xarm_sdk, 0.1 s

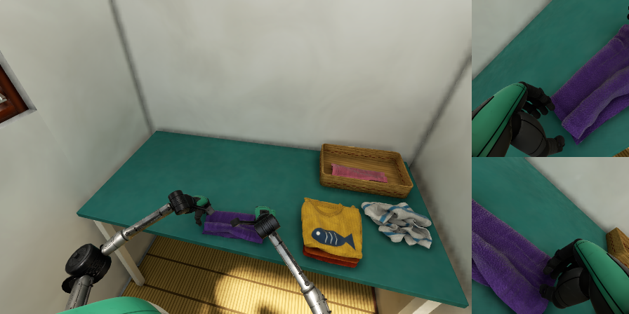R 700 -79 847, 12 7 -99, 97 21 13, 15, tips 15 32 125, 21 62 125, 4 62 125, -12 62 122, -28 64 109. L 664 145 862, -3 0 -100, -100 2 3, 44, tips 15 -17 124, 21 -76 125, 4 -77 125, -13 -77 122, -27 -79 110. Base. Camera 141 -189 1651, 74 25 -62, 30 -95 -4
right.set_servo_cartesian([700.0, -79.4, 846.5, 172.6, -2.3, 102.2])
right.set_gripper_position(135)
right.move_thumb(14.8, 31.5, 124.5)
right.move_index(20.8, 61.7, 125.5)
right.move_middle(3.6, 62.0, 125.3)
right.move_ring(-12.5, 62.1, 121.8)
right.move_little(-28.0, 63.9, 109.2)
left.set_servo_cartesian([664.0, 144.5, 862.1, 178.2, 0.1, -91.3])
left.set_gripper_position(391)
left.move_thumb(14.8, -17.3, 124.2)
left.move_index(21.0, -76.3, 125.1)
left.move_middle(4.0, -76.7, 124.9)
left.move_ring(-12.7, -76.9, 121.8)
left.move_little(-27.5, -78.6, 109.6)
base.move(0.0, 0.0, 0.0)

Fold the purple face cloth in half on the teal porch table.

right.set_servo_cartesian([695.8, -79.9, 846.5, 172.9, -2.5, 102.0])
right.set_gripper_position(298)
right.move_thumb(14.8, 20.3, 124.5)
right.move_index(20.8, 73.4, 125.5)
right.move_middle(3.6, 73.7, 125.2)
right.move_ring(-12.5, 73.8, 121.8)
right.move_little(-27.4, 74.7, 109.2)
left.set_servo_cartesian([663.7, 144.5, 862.3, 178.2, 0.1, -91.3])
left.move_thumb(15.0, -17.7, 124.1)
left.move_index(21.0, -76.4, 125.1)
left.move_ring(-12.6, -77.0, 121.8)
left.move_little(-27.4, -78.8, 109.6)
base.move(0.1, 0.0, 0.0)
